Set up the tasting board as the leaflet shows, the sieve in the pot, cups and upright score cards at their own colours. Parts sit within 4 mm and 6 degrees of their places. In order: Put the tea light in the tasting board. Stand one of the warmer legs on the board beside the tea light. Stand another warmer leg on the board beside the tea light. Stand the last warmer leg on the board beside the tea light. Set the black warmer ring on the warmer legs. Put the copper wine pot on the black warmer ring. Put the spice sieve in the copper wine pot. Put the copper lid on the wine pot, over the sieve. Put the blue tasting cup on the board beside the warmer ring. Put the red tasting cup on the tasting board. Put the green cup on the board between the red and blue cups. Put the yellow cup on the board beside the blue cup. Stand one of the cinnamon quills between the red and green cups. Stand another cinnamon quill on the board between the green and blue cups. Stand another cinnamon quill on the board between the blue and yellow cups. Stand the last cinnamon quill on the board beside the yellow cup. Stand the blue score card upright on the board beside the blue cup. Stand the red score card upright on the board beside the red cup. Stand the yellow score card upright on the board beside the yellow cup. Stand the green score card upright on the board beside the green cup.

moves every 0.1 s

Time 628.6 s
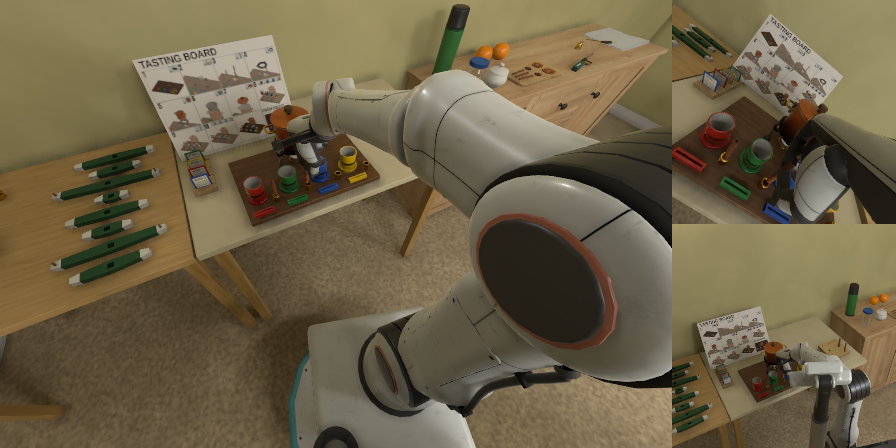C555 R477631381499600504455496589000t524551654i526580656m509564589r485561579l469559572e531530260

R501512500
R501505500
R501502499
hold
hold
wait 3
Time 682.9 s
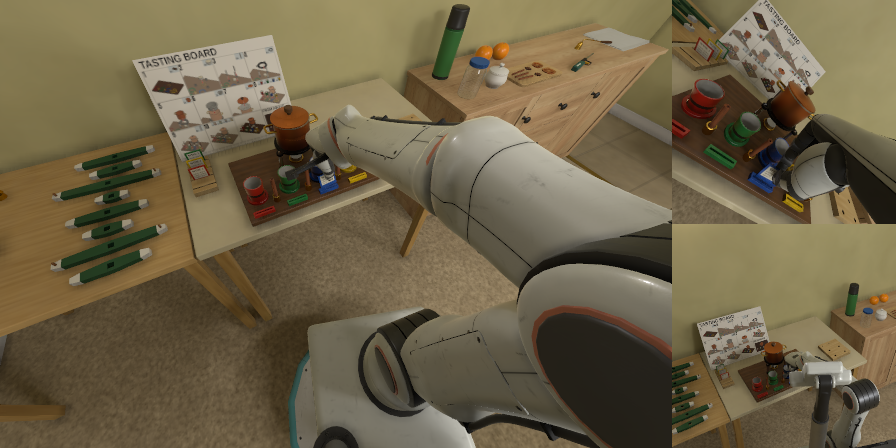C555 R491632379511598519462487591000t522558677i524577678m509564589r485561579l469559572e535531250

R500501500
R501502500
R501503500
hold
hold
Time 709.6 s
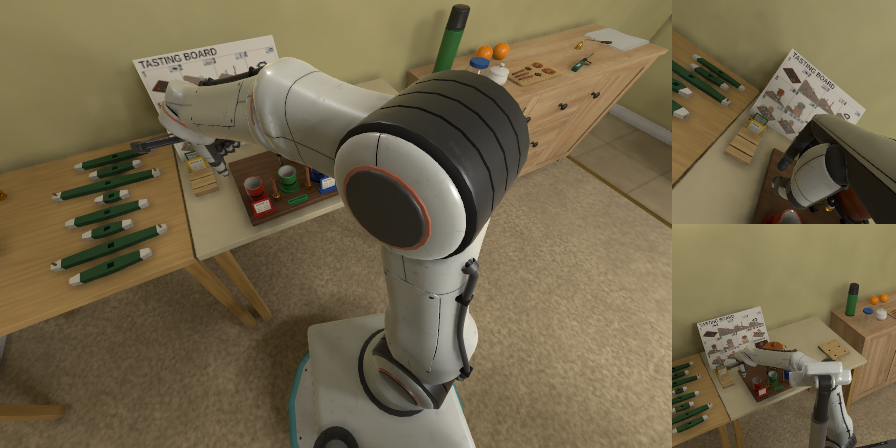C555 R418626380498600510464490593001t521550676i522583678m509561605r486557594l470555585e510534280

R458502533503500502500
R458502533
R458502532
R461504530502500502500
R466507526
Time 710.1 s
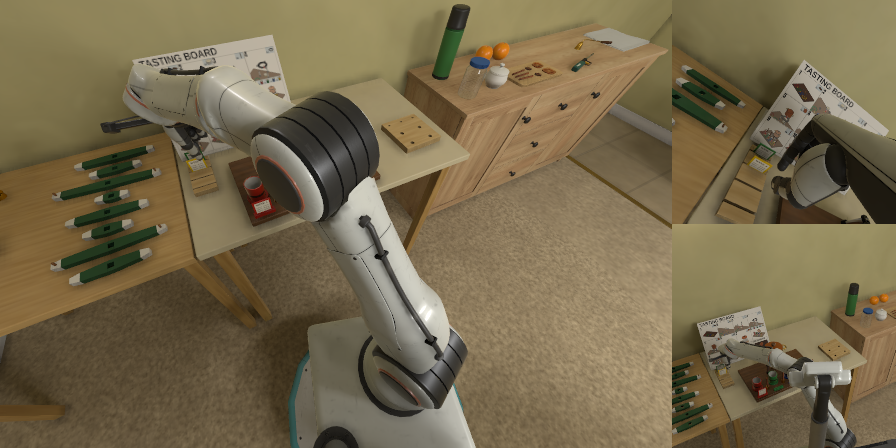C555 R394628398497599511464489593001t521550676i522583678m509561605r486557594l470555585e490548296

R476509519
R488509510
R497508503
R501504501502500502500
R501502500
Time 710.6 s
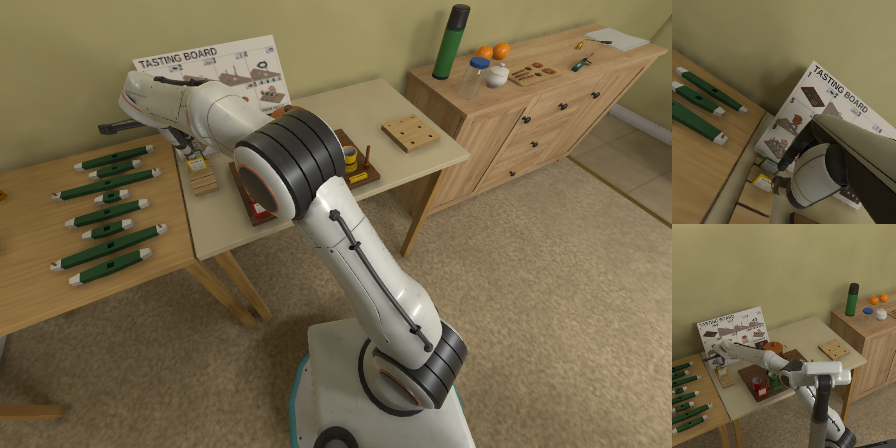C555 R387633403496599512464487593001t521550676i522583678m509561605r486557594l470555585e484554301

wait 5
R501498499
hold
hold
hold
R502507498
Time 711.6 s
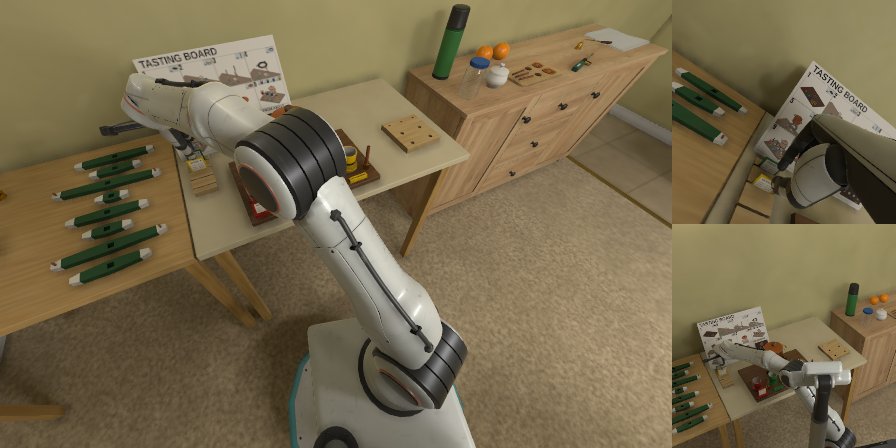C555 R387633403496599513465486593001t521550676i522583678m509561605r486557594l470555585e485554301

R503515498
R502517498
R501511499
R501506499
R501503499
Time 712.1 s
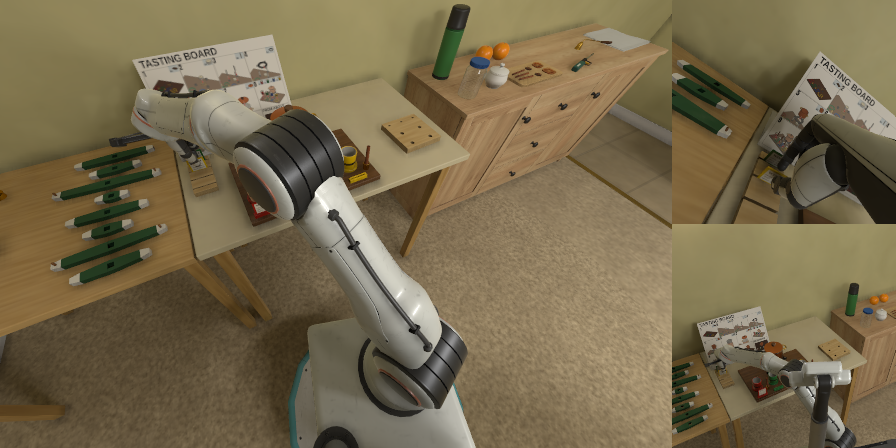C555 R388640403496599513465487593001t521550676i522583678m509561605r486557594l470555585e484554301

hold
hold
Rt500502500i500498500
Rt500504500i501495500
hold
Rt500504500i501495500
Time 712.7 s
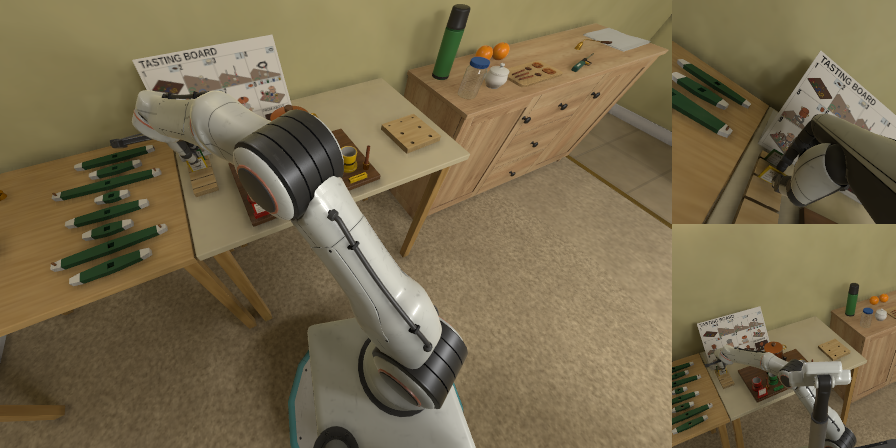C555 R387641403496599513465487593000t521553676i523580678m508561605r486557594l470555585e484555301

R502499499t500503500i500495500
Rt500503500
R501499500t500502499i500497498
Rt501508497i502491496m500500497r500501497l500501497
Rt501514495i502486494m501500495r500500496l501500496
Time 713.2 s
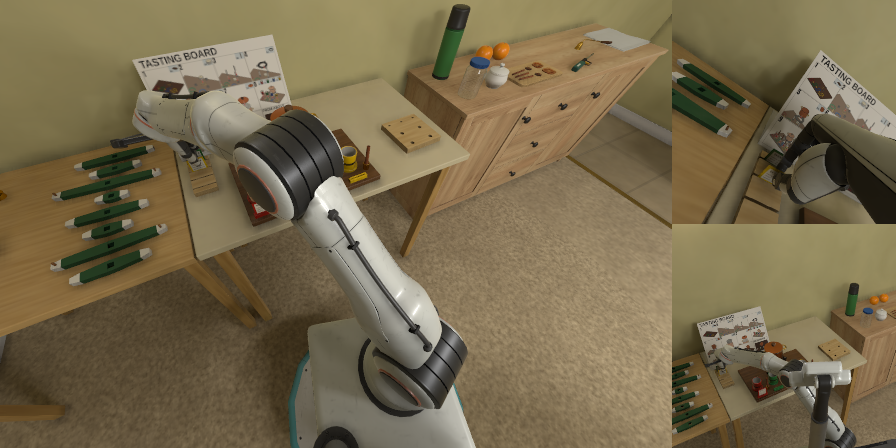C555 R388641403496599513465487593000t521555676i523575678m508561604r486557593l470556584e484555301

Rt501515495i502485495r500500496l501501496
Rm500500495r500500496l501501496
Rm500500496r500500496
Rm500500496r500501496l501501497
Rm500500496r500501496l500501497
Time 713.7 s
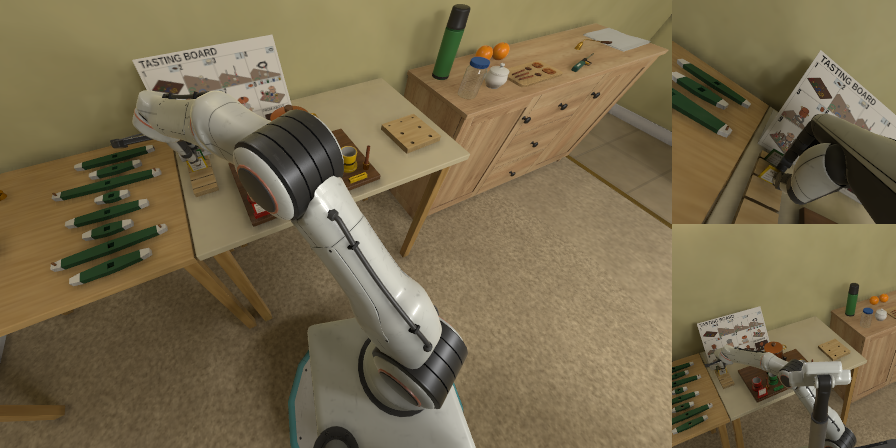C555 R388641403496599513465487593000t521556676i523574678m509562597r486557586l470557578e484555301

Rm500500496r500501496l500501497
R501497499m500500496r499501496l500501497
R501488499m500501496l500501497
R501476499r499502498
R503463499m500502498
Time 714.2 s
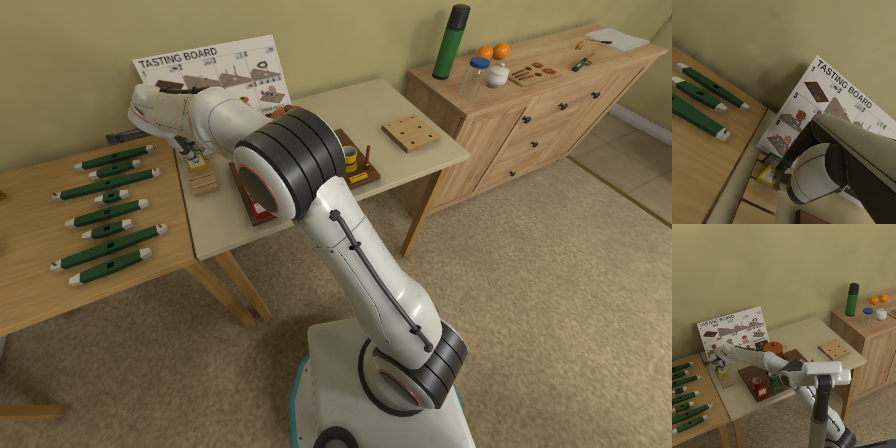C555 R388636403495599513465486593000t521556676i523574678m509563590r486559581l469559573e485554300

R505454499500500499500
R510447499r500502499
R514447498
R521449497500500499500
R526453496
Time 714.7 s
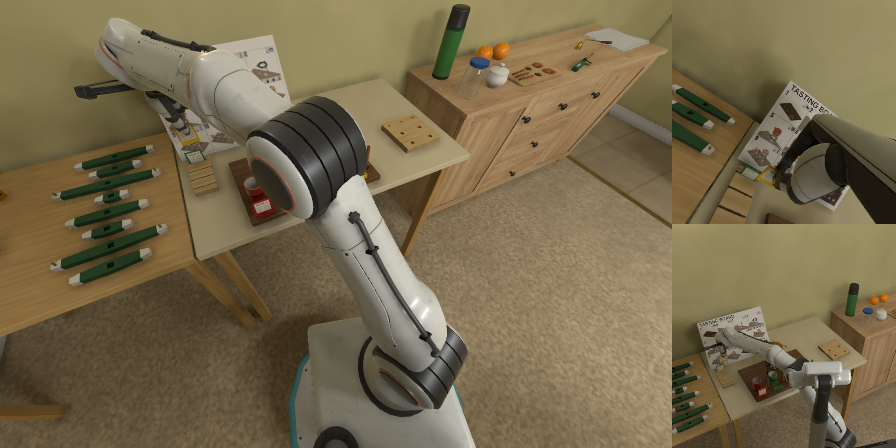C555 R394609402497599513465486593000t521556676i523574678m509564589r486561580l469559572e491548297

R534457496500500499500
R541464495501500498500
R547472494
R551479494500500498500
R553486494500500497500
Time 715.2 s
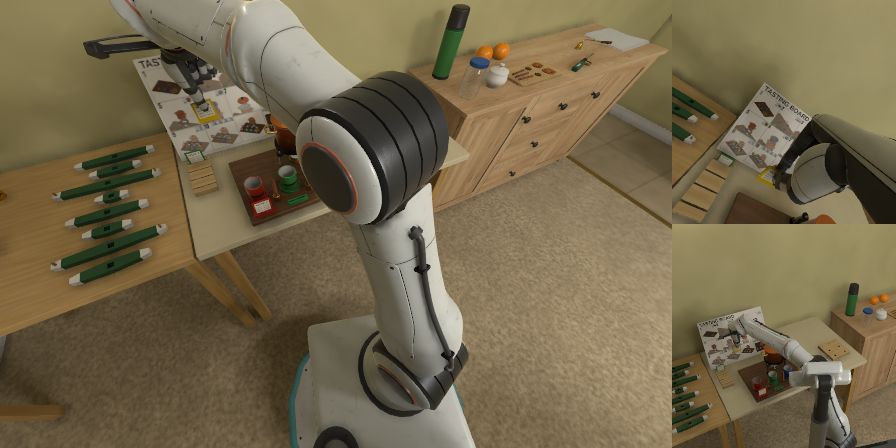C555 R416591400498599515464485592000t521556676i523574678m509564589r486561580l469559572e506538287

R554492494500500497500
R555497494500500497500
R555500493500500497500
R554502493501500497500
R555503494501500497500
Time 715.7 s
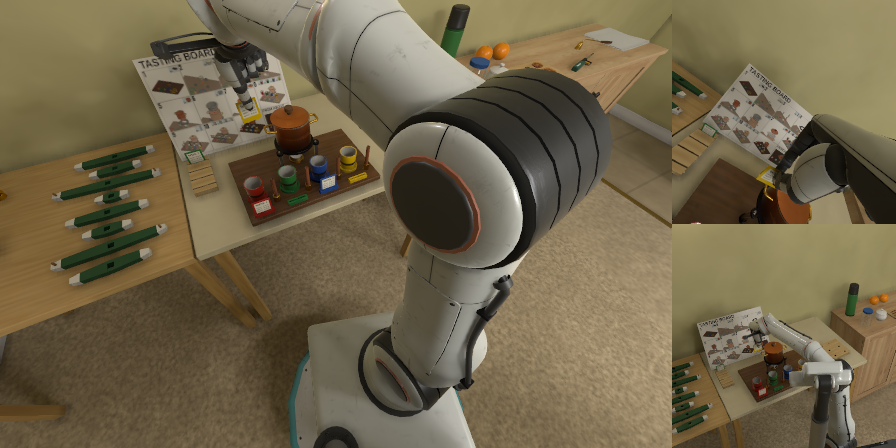C555 R445590397502599517463485592000t521556676i523574678m509564589r486561580l469559572e522531274

R555503494500501497500
R555503494500501497500
R555502494500500497500
R554503493500500497500
R554505494501500497500
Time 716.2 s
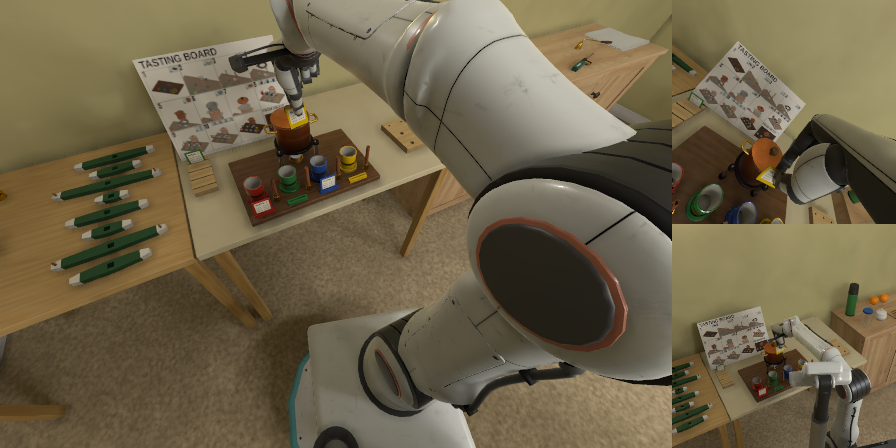C555 R475592394506598518463485592000t521556676i523574678m509564589r486561580l469559572e531530259

R553509494
R551515494500501497500
R549521495500501497500
R543529495500500497500
R537537496
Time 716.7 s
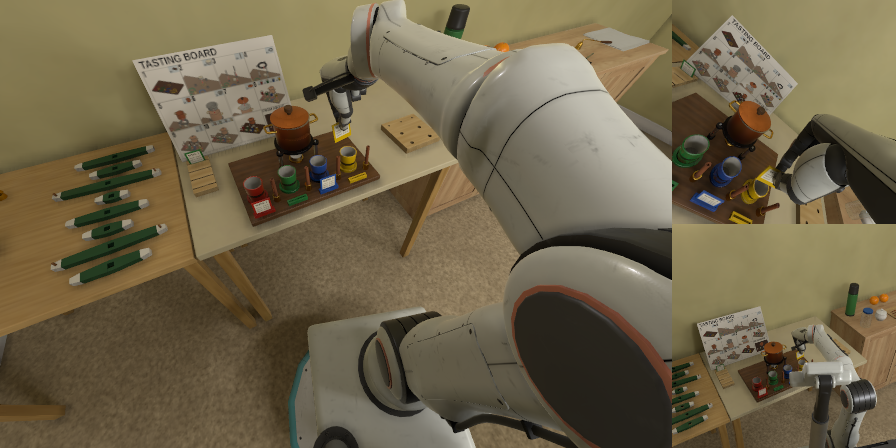C555 R500600391509598519462485591000t521556676i523574678m509564589r486561580l469559572e532531249

R529544497500500498500
R521548498
R513546498501501499500
R507539499501501499500
R503528499
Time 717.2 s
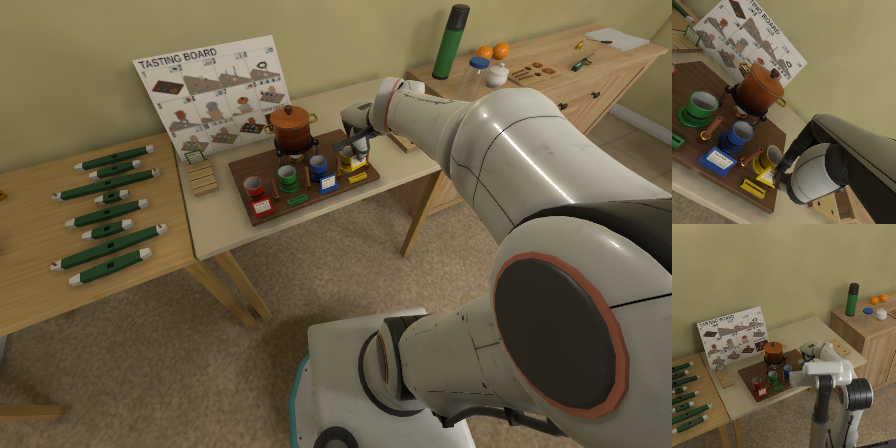C555 R512624390511597520462486591000t521556676i523574678m509564589r486561580l469559572e531531253

R501517499
R500509499
R500504500
R500501500
hold
